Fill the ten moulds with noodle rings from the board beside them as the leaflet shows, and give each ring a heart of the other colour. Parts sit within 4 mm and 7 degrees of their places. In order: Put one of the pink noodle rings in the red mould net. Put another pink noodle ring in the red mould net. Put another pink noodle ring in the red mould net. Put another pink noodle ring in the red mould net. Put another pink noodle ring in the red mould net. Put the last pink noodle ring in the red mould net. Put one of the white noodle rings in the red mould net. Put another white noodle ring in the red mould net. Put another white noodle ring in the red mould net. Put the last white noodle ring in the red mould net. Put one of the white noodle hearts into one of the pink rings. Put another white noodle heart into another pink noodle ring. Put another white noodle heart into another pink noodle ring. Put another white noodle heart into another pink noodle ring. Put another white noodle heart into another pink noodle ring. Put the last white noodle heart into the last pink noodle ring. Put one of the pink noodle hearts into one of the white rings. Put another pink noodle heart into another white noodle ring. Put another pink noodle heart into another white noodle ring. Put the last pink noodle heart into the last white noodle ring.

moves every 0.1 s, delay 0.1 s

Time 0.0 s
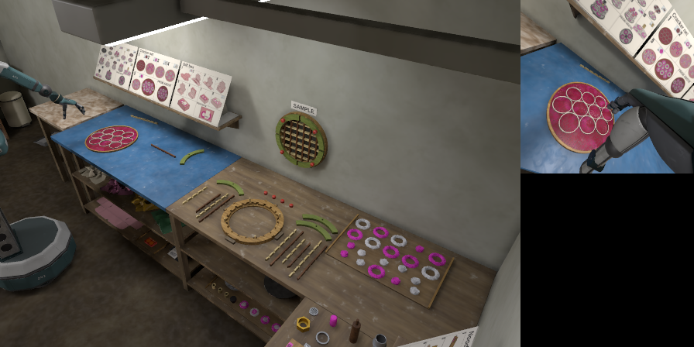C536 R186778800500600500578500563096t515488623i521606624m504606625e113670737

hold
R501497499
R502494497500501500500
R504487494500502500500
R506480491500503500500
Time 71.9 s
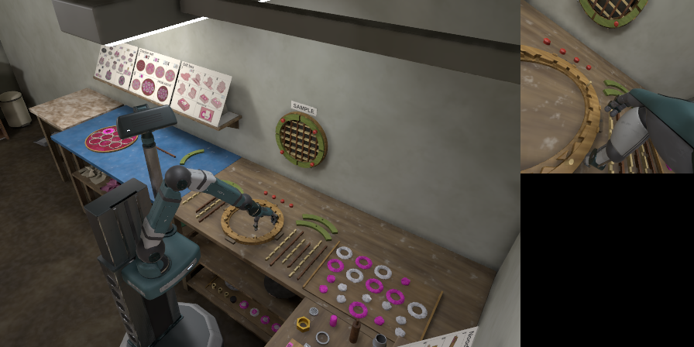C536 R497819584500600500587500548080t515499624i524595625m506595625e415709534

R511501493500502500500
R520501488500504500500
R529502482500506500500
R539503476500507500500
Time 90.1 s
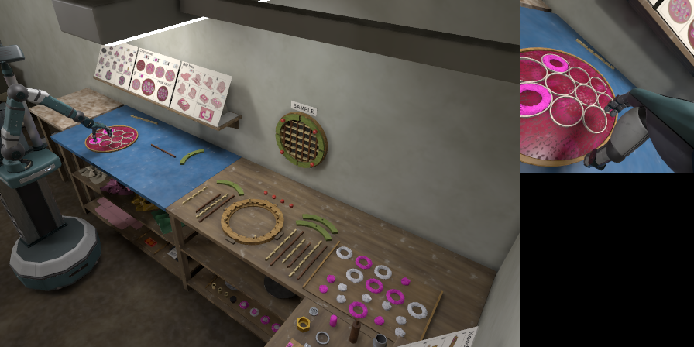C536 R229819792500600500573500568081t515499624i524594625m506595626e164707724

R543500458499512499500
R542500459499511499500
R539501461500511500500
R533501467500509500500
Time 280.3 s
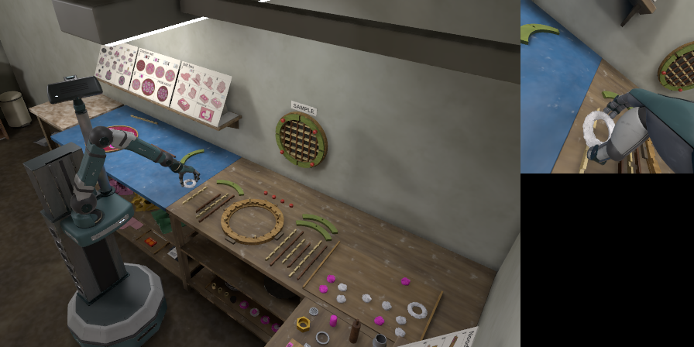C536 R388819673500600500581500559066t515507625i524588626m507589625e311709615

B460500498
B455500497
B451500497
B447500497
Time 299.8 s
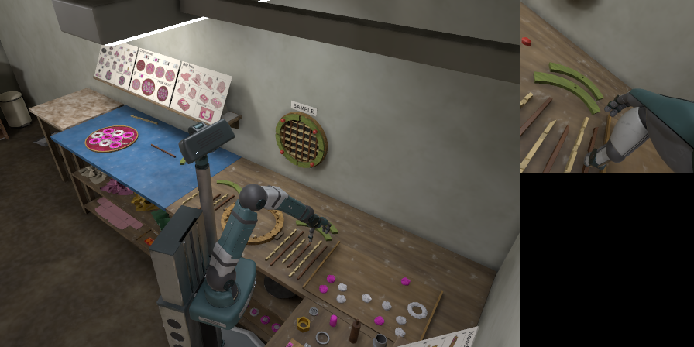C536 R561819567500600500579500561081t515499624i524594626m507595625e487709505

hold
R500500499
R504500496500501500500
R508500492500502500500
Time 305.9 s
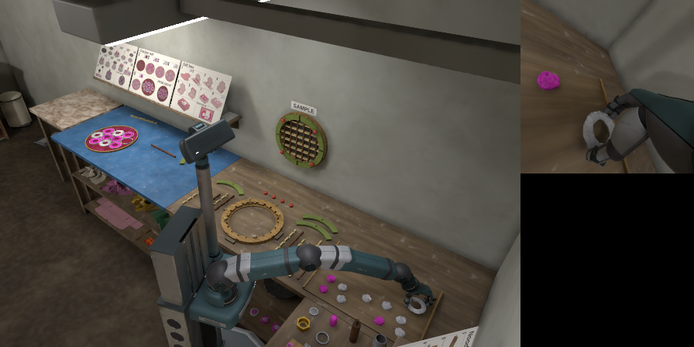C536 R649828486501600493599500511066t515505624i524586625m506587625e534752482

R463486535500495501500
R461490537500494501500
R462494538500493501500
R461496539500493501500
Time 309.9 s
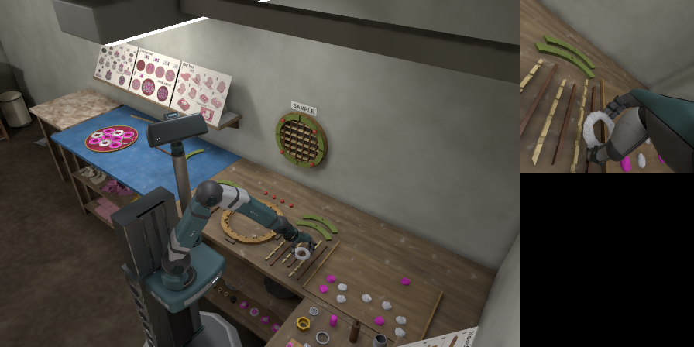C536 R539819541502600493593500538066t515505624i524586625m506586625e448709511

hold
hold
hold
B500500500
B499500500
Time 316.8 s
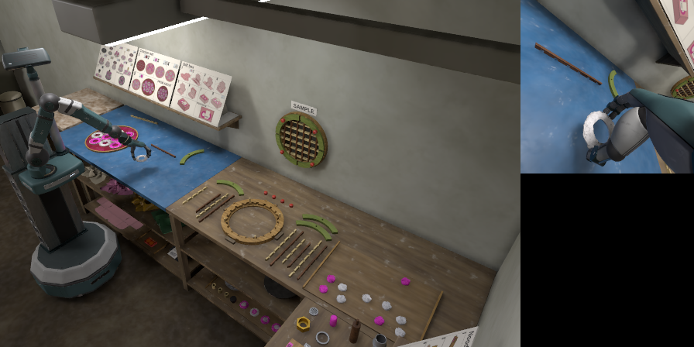C536 R304819740504600494589500546066t515505624i524586625m506586625e216709702

R475503546500489500500
R473503549500488500500
R471503550500488501500
R471502551501488501500
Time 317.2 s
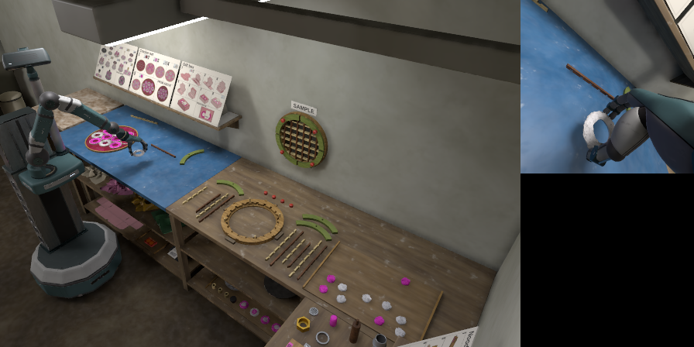C536 R293821758505600494580500560066t515505624i524586625m506586625e213709708

R471502552501489500500
R471503551501489500500
R470503551500488500500t499511500
R471503551500488500500
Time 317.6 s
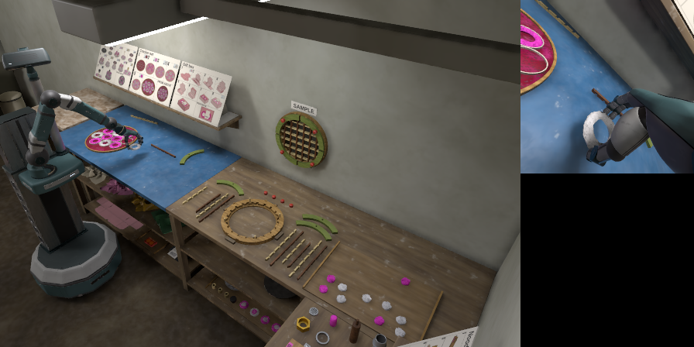C536 R281822779505600495568500573066t515505624i524586625m506586625e211711716

R471503551501489500500
R471503551501490500500
R470503551501490500500
R471505549500490500500t502510500
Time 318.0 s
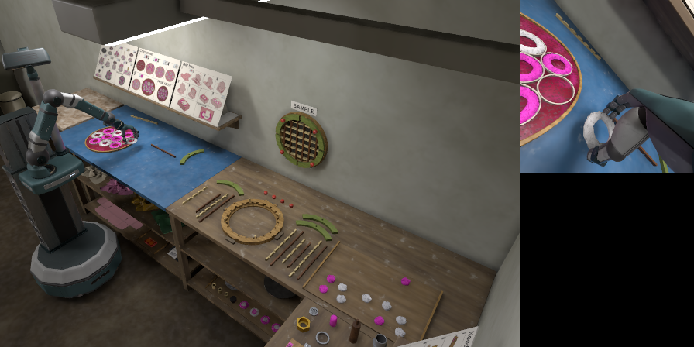C536 R269823801506600496555500584066t513505624i524586625m506587625e210715725

R473507546500491500500
R477508539501493500500
R482509530501495500500
R488509519501497500500
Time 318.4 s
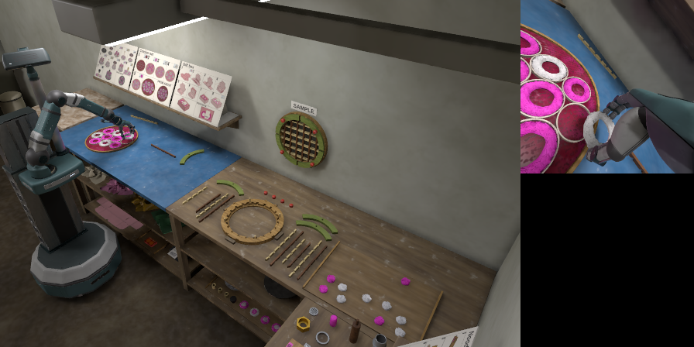C536 R259826818507600497544500590066t515505624i524586625m506587625e209720734

R493509510500498500500
R496506504
R498501502501500500500
hold
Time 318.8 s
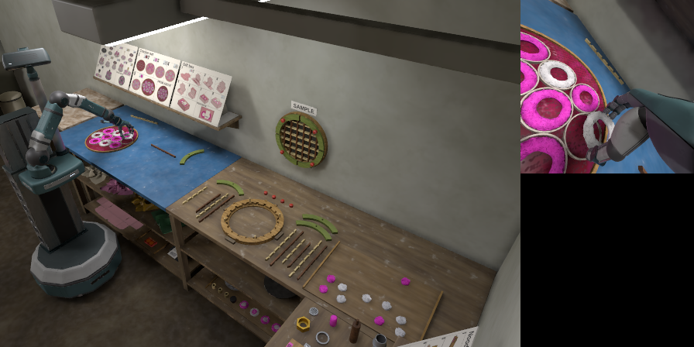C536 R256829822507600497542500591066t515505624i524586625m506587625e209722736

hold
R497505500
R494510500500499500500
R494512500
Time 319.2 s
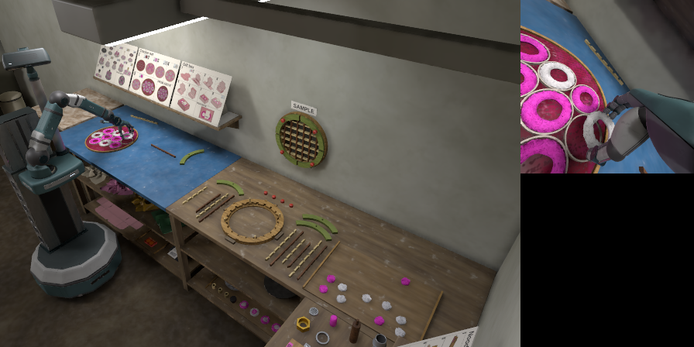C536 R255831822507600497541500591066t515505624i524586625m506587625e209722737

R494512499500499500500
R496511500
R497509500
R499505500
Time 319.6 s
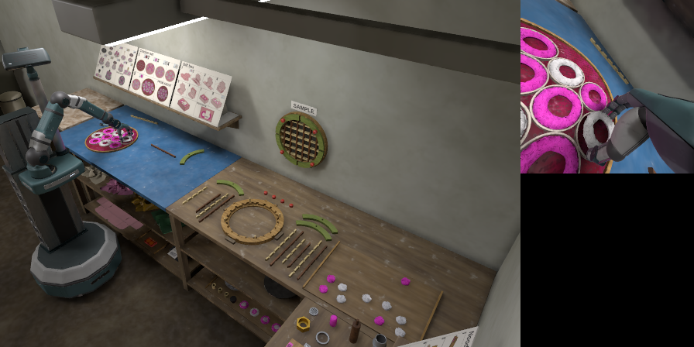C536 R253836822507600497541500591066t515505624i524586625m506587625e209724739

R500502500
R500501500
hold
hold
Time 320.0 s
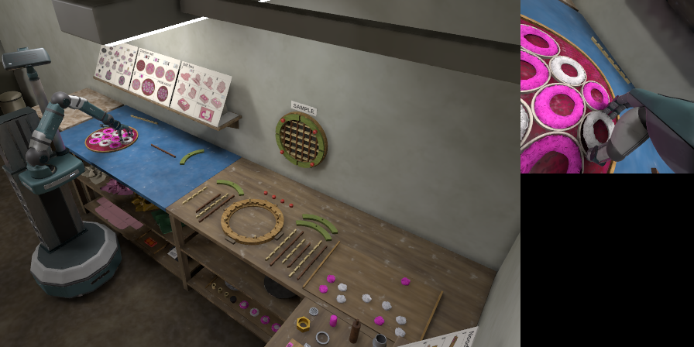C536 R253837822507600498541500591066t515505624i524586625m506587625e209724739

hold
R500499500t500505500i500497500m500498500
R500498500t500501500i500499500m500499500
R500496500t500498500i500502500m500502500
R500494500t500496500i500505500m500504500
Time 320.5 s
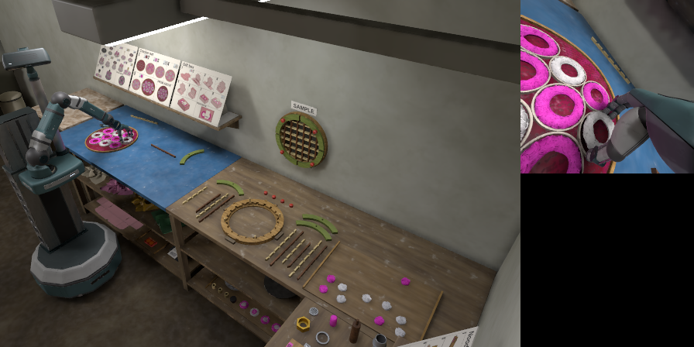C536 R253836822507600497541500591068t515504624i524587625m506587625e209724739

R500491500t500494500i500508500m500508500
R500486499
R503478495500501500500t501498500m500504500
R507472488500503500500
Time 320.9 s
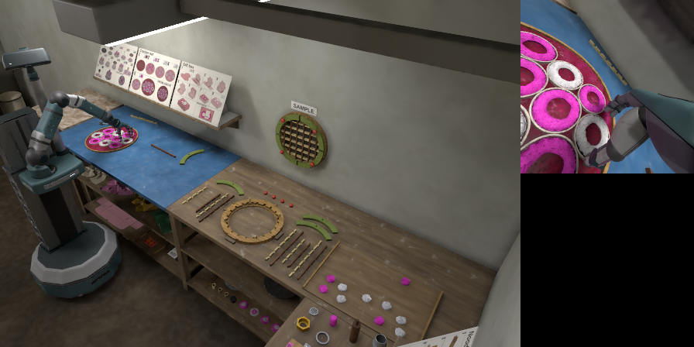C536 R254830822507600498541499591081t515498624i524594625m506595625e208721736

R515472475500506501500
R523477463500509501500t500501500
R528484457500511501500
R530490454500512502500
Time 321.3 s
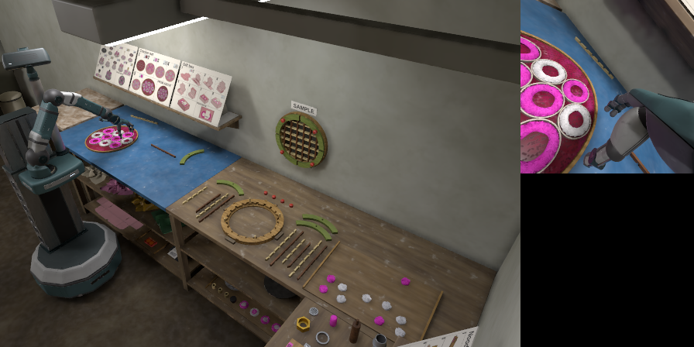C536 R262820808505600498552499585081t515499624i524594625m506595625e207714725

R531495453500513501500
R532498452501513501500
R532500451501513501500
R532500451500513501500
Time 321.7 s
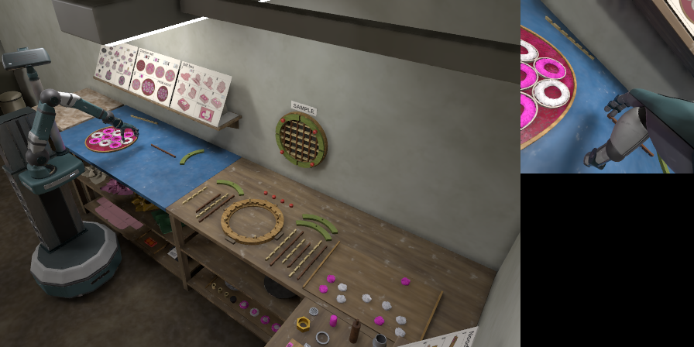C536 R275819788503600499567499574080t515499624i524594625m506595625e209710716

R532500451500513501500
R532500451501514501500
R531500452501513501500
R530500454500512500500
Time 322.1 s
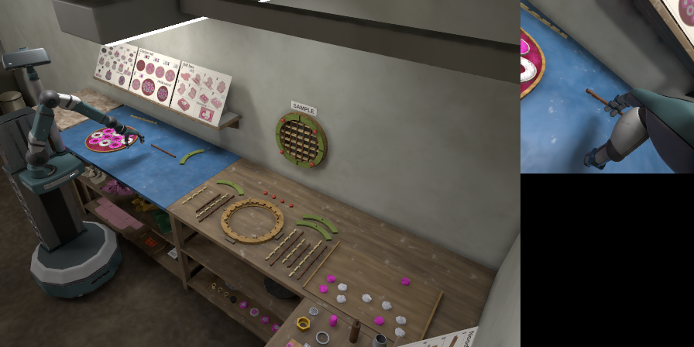C536 R288819769500600500581500559080t515499624i524594625m506595625e212709710

R525500461500510500500
R520500469500508500500
R514500477500506500500
R509500485500504500500
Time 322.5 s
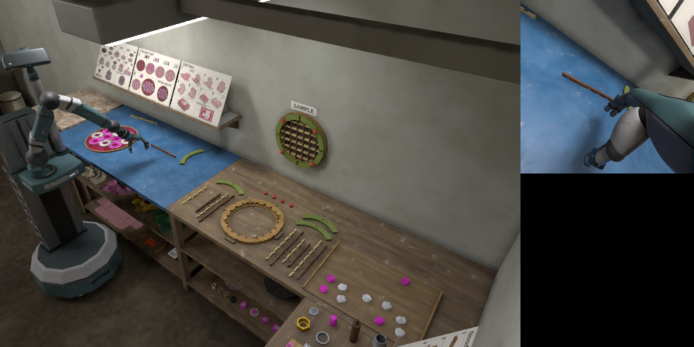C536 R298819755500600500588500547080t515499624i524594625m506595625e215709706

R505500492
hold
R501500498
hold
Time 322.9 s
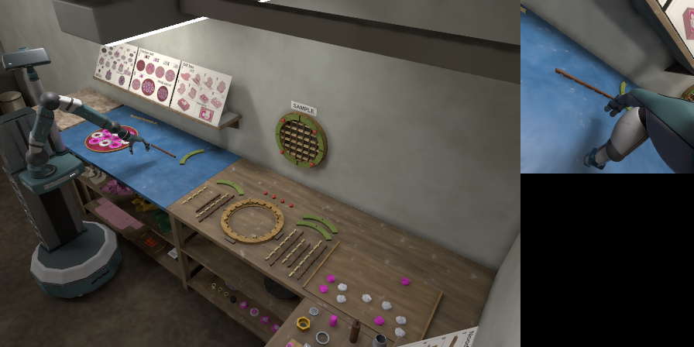C536 R298819754500600500588500547080t515499624i524594625m506595625e215709705

hold
B500500490
B500500474
B500500463
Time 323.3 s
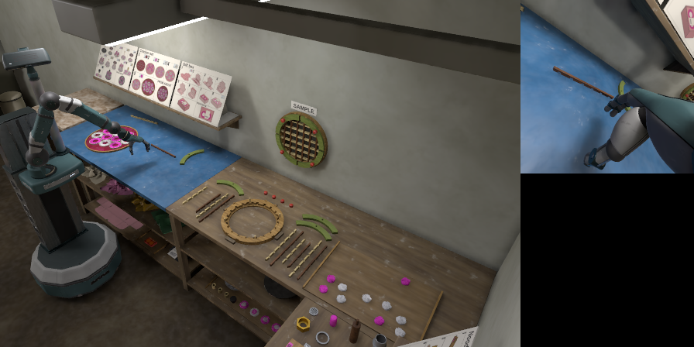C536 R301819747500600500591500542080t515499624i524594625m506595625e215709704

B500500467
B500500481
B501500495
B505500501
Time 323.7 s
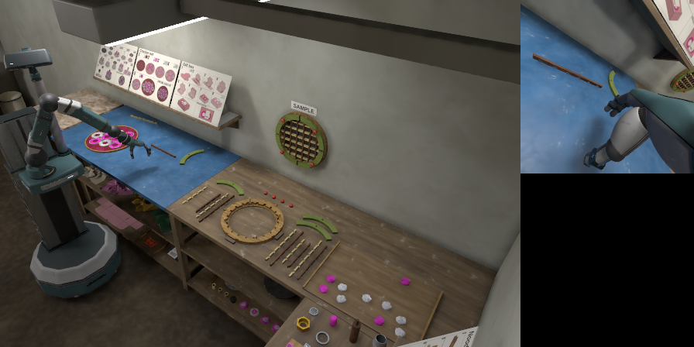C536 R304819741500600500593500538080t515499624i524594625m506595625e216709700

B510500502
B515500501
B519500501
B523500501
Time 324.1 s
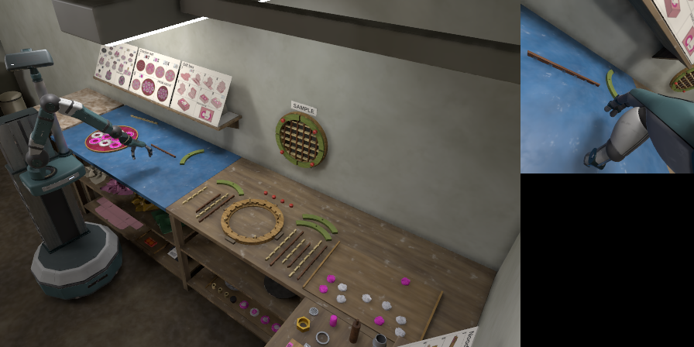C536 R308819737500600500592500538080t515499624i524594625m506595625e220709697

B527500501
B531500501
B536500502
B540500502
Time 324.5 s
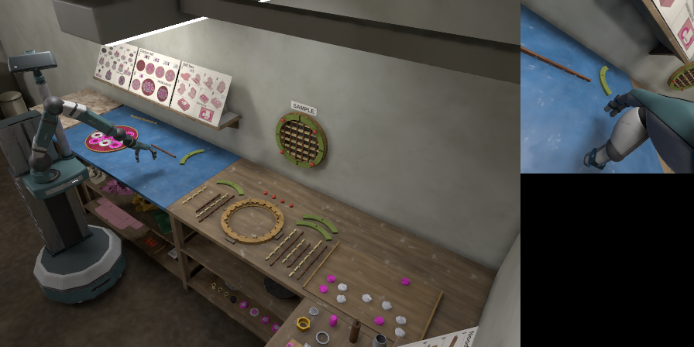C536 R317819728500600500592500539080t515499624i524594625m506595625e230709688

B543500502
B546500502
B550500502
B554500502
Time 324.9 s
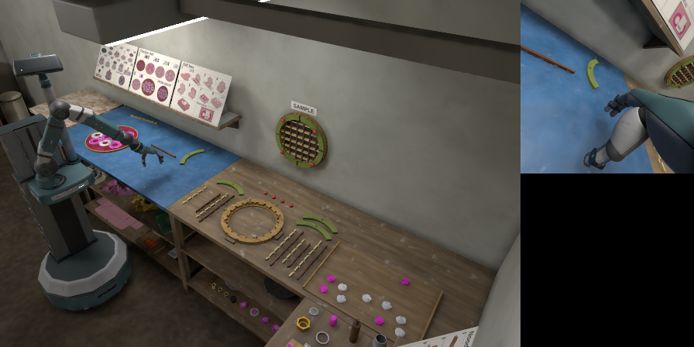C536 R332819715500600500592500539080t515499624i524594625m506595625e244709674

B557500503
B559500503
B562500503
B565500503
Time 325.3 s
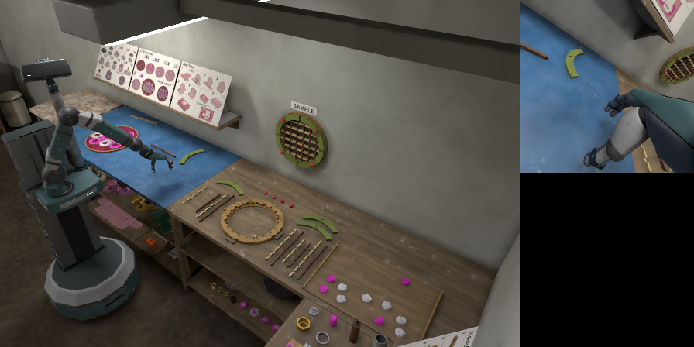C536 R350819699500600500592500540080t515499624i524594625m506595625e263709657

B567500503
B569500503
B571500504
B572501504
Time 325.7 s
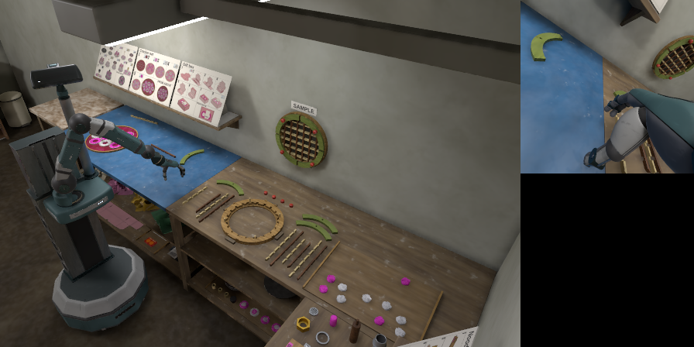C536 R375819678500600500591500541080t515499624i524594625m506595625e285709637

B573501504
B574500502
B575500501
B576500503
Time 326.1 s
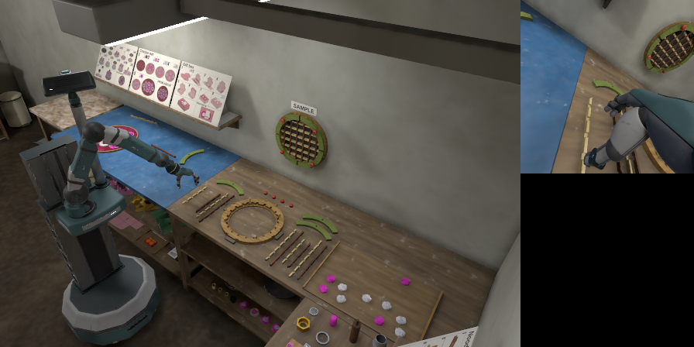C536 R399819657500600500591500542080t515499624i524594625m506595625e309709616

B576500504
B575500503
B575500503
B575500504
